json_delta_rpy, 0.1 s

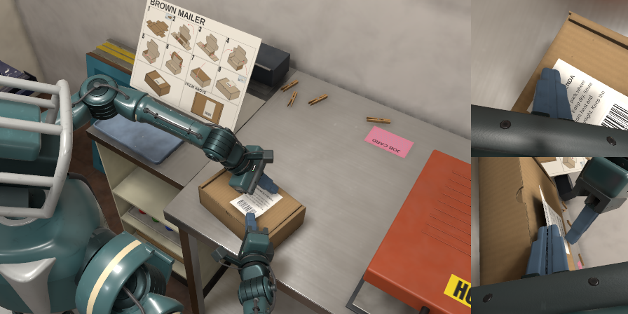R 385 -253 87, 78 60 -16, 26 -8 96, 0. L 490 -249 93, 37 -49 -79, -93 -16 -33, 0. Base. Camera -163 -602 1041, 54 39 -75, 58 -82 0

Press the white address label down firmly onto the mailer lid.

{"right": {"grip": 0.02}, "left": {"position": {"x": 0.6, "y": -0.2, "z": -1.8}}}
